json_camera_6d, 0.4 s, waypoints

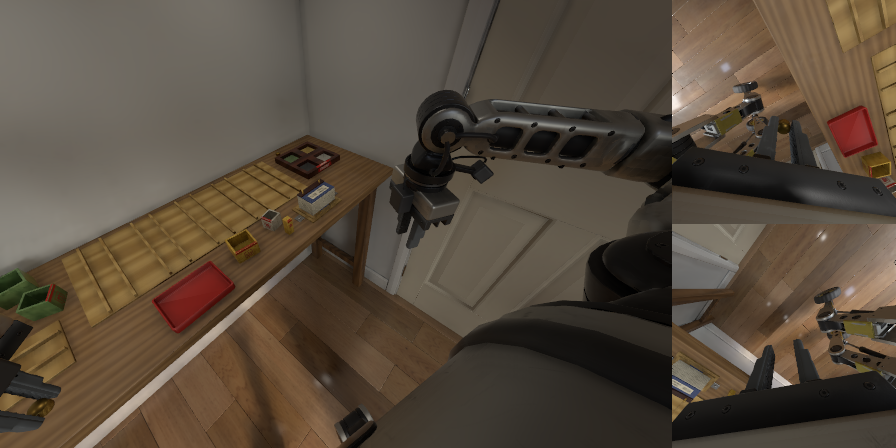R 134 20 448, 0 71 71, 31 67 -67, 27. L -335 202 265, 0 71 71, -13 -70 70, 17. Base. Head -31 45. Camera 486, 0 -71 -71
{"right": {"position": [0.134, 0.020, 0.448], "rotation": [0.949, -0.221, 0.223, 0.314, 0.673, -0.669], "gripper": 0.027}, "left": {"position": [-0.335, 0.202, 0.265], "rotation": [-0.991, 0.094, -0.090, -0.130, -0.701, 0.701], "gripper": 0.017}, "base": [0.000, 0.000, 0.000], "head": [-0.542, 0.786]}

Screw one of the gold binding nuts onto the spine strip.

{"right": {"position": [0.134, 0.019, 0.448], "rotation": [0.949, -0.222, 0.224, 0.315, 0.671, -0.671], "gripper": 0.027}, "left": {"position": [-0.334, 0.201, 0.266], "rotation": [-0.991, 0.094, -0.090, -0.130, -0.700, 0.702], "gripper": 0.011}, "base": [0.099, -0.010, -0.214], "head": [-0.541, 0.787]}
